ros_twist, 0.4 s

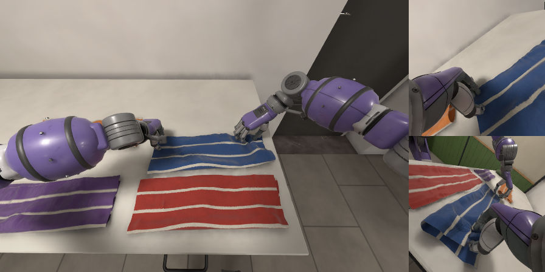R 520 -165 816, -2 2 -100, -23 97 3, 32, tips 16 25 123, 21 69 125, 4 77 125, -12 70 122. L 502 162 817, 2 -2 -100, -100 0 -2, 25, tips 16 -26 124, 21 -67 125, 5 -67 125, -12 -62 122. Base. Head 0 52. Camera 170 0 1279, 62 0 -79, 0 -100 0

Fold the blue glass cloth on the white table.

right_twist: {linear: {x: 0.000, y: -0.002, z: 0.037}, angular: {x: 0.00, y: 0.00, z: 0.00}}
right_gripper: {position: 0.033}
right_thumb: {thumb_x: 0.000, thumb_y: 0.000, thumb_z: 0.000}
right_index: {index_x: 0.000, index_y: 0.000, index_z: 0.000}
right_middle: {middle_x: 0.000, middle_y: -0.003, middle_z: -0.003}
right_ring: {ring_x: 0.000, ring_y: -0.003, ring_z: 0.000}
left_twist: {linear: {x: 0.000, y: 0.000, z: 0.036}, angular: {x: 0.00, y: 0.00, z: 0.00}}
left_gripper: {position: 0.026}
left_thumb: {thumb_x: 0.000, thumb_y: 0.000, thumb_z: 0.000}
left_index: {index_x: 0.000, index_y: 0.000, index_z: 0.000}
left_middle: {middle_x: 0.000, middle_y: 0.000, middle_z: 0.000}
left_ring: {ring_x: 0.000, ring_y: 0.000, ring_z: 0.000}
cmd_vel: {linear: {x: 0.000, y: 0.000}, angular: {z: 0.000}}
head: {pan: 0.00, tilt: 0.00}
